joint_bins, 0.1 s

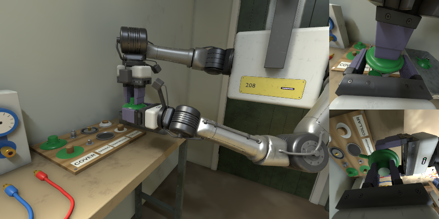R joints 107 67 -103 113 97 -89 43, 458 -357 182, 0 0 -100, -5 100 0, 28. L joints 43 -18 -56 71 84 -30 128, 456 -355 143, 5 -100 0, -100 -5 0, 78. Torso joints 255. Base. Camera 842 -6 294, -82 -51 -27, -53 84 4

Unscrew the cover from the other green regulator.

130 127 130 127 131 125 128 0 128 128 128 128 128 128 128 185 128 128 128 128
